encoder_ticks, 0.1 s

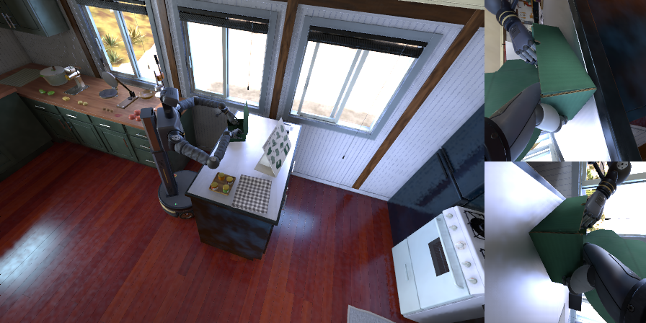R joints 79 45 -82 109 54 -40 -23, 610 -83 43, 72 -4 -69, 11 99 5, 3, tips 6 39 122, 21 57 123, 4 58 123, -13 60 121, -28 61 109. L joints 67 50 -65 100 79 -43 -63, 633 151 28, 72 -1 -69, 2 100 1, 3, tips 3 -38 122, 19 -55 123, 4 -57 124, -12 -58 121, -27 -59 109. Torso joints 616. Base. Camera 196 -1511 1327, 20 65 -73, 97 -25 4
2951,2562,1114,3283,2664,1595,1788,3,6,39,122,21,57,123,4,58,123,-13,60,121,-28,61,109,2807,2613,1306,3182,2942,1560,1336,3,3,-38,122,19,-55,123,4,-57,124,-12,-58,121,-27,-59,109,616,0,0,2048

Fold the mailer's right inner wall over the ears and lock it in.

2948,2548,1100,3265,2686,1598,1772,0,20,73,105,21,46,118,5,51,121,-13,60,121,-28,61,109,2807,2605,1297,3177,2913,1555,1363,0,19,-76,103,20,-41,117,4,-49,120,-11,-53,120,-28,-57,109,615,0,0,2048
